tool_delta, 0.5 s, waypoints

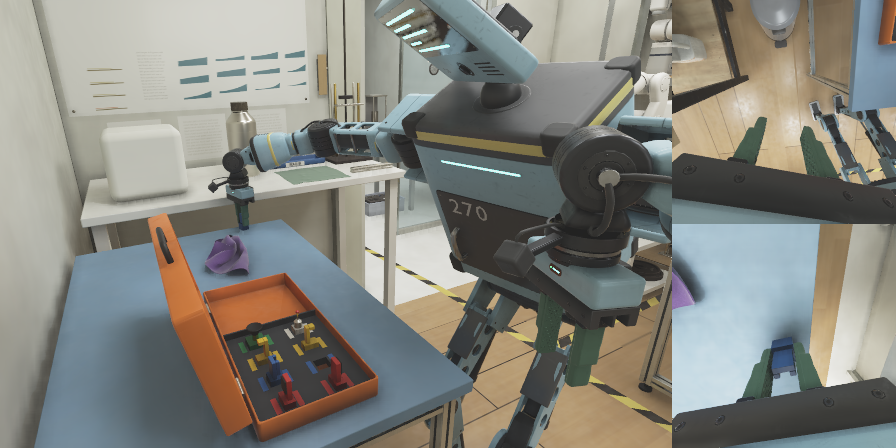R -328 463 1327, 1 100 1, -64 0 77, 26. L 236 295 372, 0 100 0, -11 0 99, 44. Base. Camera 1293, -1 34 94, 100 3 0

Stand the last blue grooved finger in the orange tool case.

R500499474500500500491 B500500500
